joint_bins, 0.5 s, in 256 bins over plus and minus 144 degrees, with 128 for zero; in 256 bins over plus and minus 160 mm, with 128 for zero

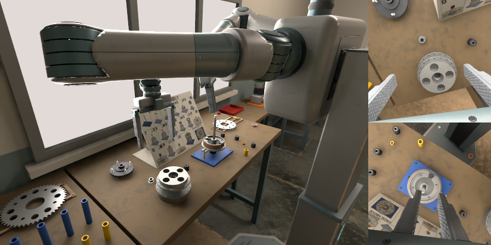R joints 107 -1 -110 110 -67 70 67, 391 72 257, -18 -13 -98, -55 83 -1, 31. L joints 104 78 -117 135 88 -82 58, 369 395 213, -11 0 -99, 1 -100 0, 128. Torso joints 863. Base. Camera -228 752 579, 71 -58 -40, -63 -78 1

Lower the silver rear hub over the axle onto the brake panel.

130 145 128 142 118 132 93 62 118 128 124 131 118 134 133 255 128 128 128 128
